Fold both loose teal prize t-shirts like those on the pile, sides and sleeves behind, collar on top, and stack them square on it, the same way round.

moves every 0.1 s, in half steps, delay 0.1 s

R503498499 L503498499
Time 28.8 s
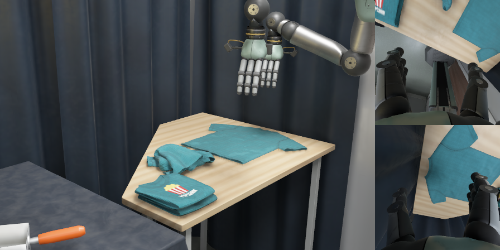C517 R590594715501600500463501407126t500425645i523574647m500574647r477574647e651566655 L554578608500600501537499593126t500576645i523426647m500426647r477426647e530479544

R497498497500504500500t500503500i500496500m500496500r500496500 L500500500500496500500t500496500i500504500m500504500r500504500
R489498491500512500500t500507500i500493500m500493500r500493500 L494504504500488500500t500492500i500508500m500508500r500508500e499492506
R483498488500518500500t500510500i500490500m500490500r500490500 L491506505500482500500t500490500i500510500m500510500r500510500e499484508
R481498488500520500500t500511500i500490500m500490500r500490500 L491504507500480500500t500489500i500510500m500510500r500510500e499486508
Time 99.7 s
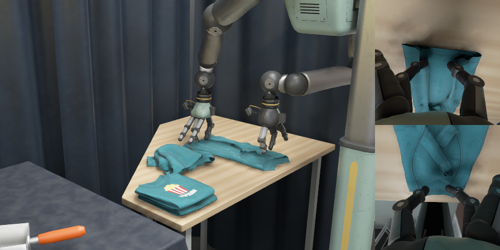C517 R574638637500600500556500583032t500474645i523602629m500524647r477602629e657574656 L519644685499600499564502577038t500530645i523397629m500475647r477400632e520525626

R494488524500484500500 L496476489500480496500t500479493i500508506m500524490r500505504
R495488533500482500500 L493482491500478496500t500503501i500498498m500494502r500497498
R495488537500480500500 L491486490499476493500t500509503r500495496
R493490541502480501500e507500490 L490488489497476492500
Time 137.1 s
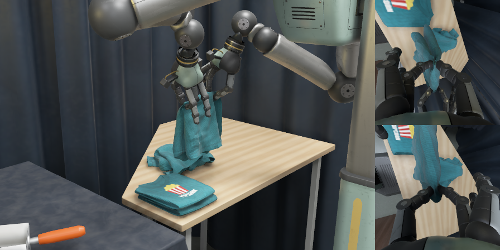C517 R522584604463593505433470568003t500485643i523577645m500505646r477578645e621575595 L500584580495588547432463563003t500505644i523422645m500485646r477422645e466516481

R472498479 L474498480
R470498478503500499500 L469498480
R466498479505502498500 L468498479
R461498479507502499500 L464498478
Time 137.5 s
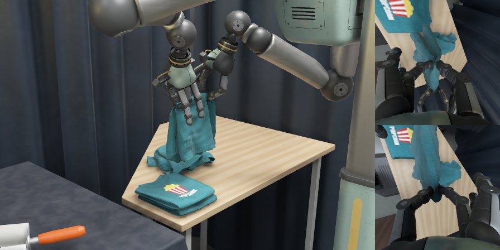C517 R516584599464593509433468567003t500485643i523577645m500505646r477578645e613574601 L493584575495588547432463563003t500505644i523422645m500485646r477422645e467513472

R459498480506500501500 L459498480
R456498481504500500500 L453498482
R453498482505500498500 L453498484
R452498486507500499500 L451498487
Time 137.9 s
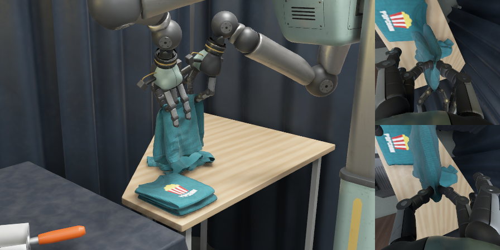C517 R505584595466593514433466566003t500485643i523577645m500506646r477578645e602572604 L483584571495588547432463563003t500505644i523422645m500485646r477422645e469509465

R452500490507502499500 L451500492
R453504493505502498500 L454504495
R456508496505500498500 L455508498
R459510500505500498500 L460510498
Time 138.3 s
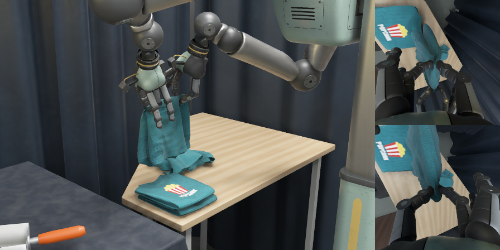C517 R495585593468593518433464565003t500485643i523577645m500506646r477578645e593568606 L473585570495588547432463563003t500505644i523422645m500485646r477422645e470507463

R462510501 L465510500
R467510501503500499500 L468510504
R471508502505500498500 L472510505
R474508504 L475508502
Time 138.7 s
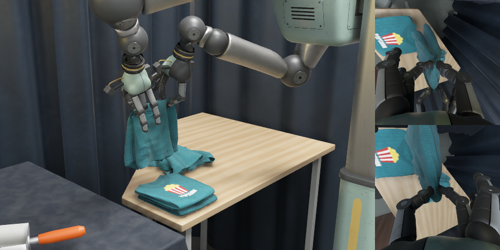C517 R486588594470593521433463564003t500485643i523577645m500506646r477578645e585565605 L464587570495588547432462563003t500505644i523422645m500485646r477422645e470508463

R486504503 L487504501
L497500501
hold
hold
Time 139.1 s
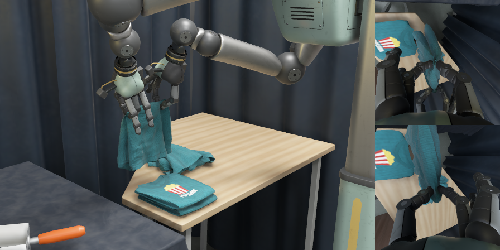C517 R482589594470593523433463564003t500485643i523577645m500506646r477578645e582563605 L460589570495588547432462563003t500505644i523422645m500485646r477422645e469508464

hold
hold
hold
hold
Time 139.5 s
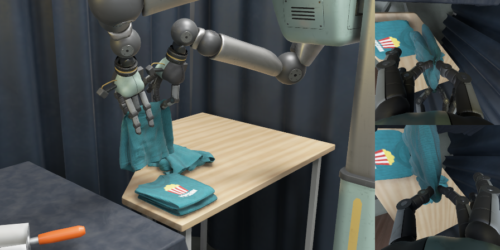C517 R482589594470593523433463564003t500485643i523577645m500506646r477578645e582564605 L460589571495588547432462563003t500505644i523422645m500485646r477422645e469508464

hold
hold
hold
hold
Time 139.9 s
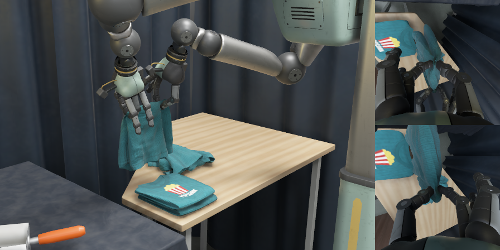C517 R482589594470593523433463564003t500485643i523577645m500506646r477578645e582564605 L460589571495588547432462563003t500505644i523422645m500485646r477422645e469508464

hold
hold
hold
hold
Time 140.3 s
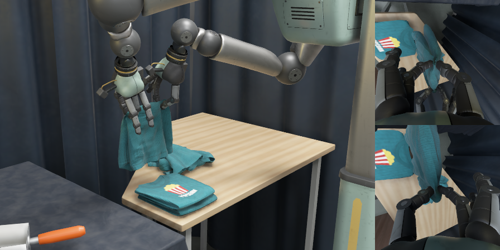C517 R482589594470593523433463564003t500485643i523577645m500506646r477578645e582564605 L460589571495588547432462563003t500505644i523422645m500485646r477422645e469508464

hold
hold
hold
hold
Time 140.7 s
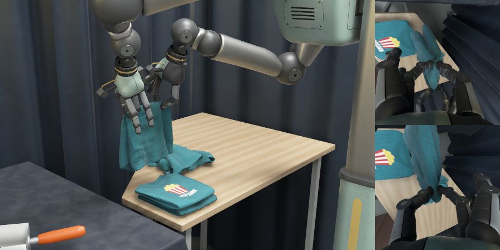C517 R482589594470593523433463564003t500485643i523577645m500506646r477578645e582564605 L460589571495588547432462563003t500505644i523422645m500485646r477422645e469508464

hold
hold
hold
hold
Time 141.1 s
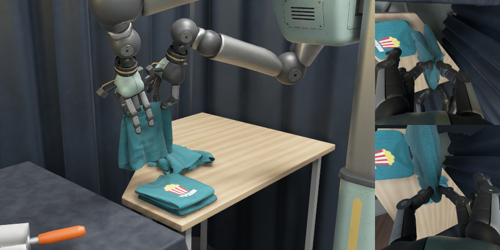C517 R482589594470593523433463564003t500485643i523577645m500506646r477578645e582564605 L460589571495588547432462563003t500505644i523422645m500485646r477422645e469508464

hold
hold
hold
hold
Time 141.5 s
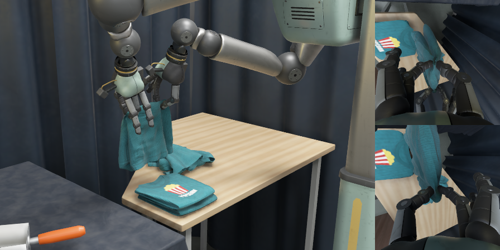C517 R482589594470593523433463564003t500485643i523577645m500506646r477578645e582564605 L460589571495588547432462563003t500505644i523422645m500485646r477422645e469508464

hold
R504510500 L505510498
R505522498 L506522496
R509526495 L509526495
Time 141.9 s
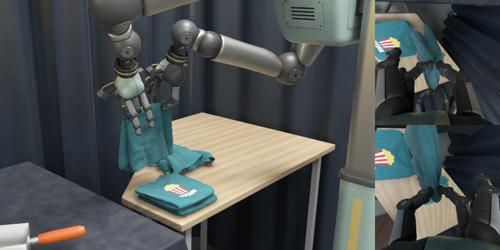C517 R483591594470593523433463564003t500485643i523577645m500506646r477578645e582564605 L460591570495588547432463563003t500505644i523422645m500485646r477422645e470509464

R509524493 L509524493
R513522490 L513520490
R516520487 L516518487
R522518484501500503500 L522518484501500503500
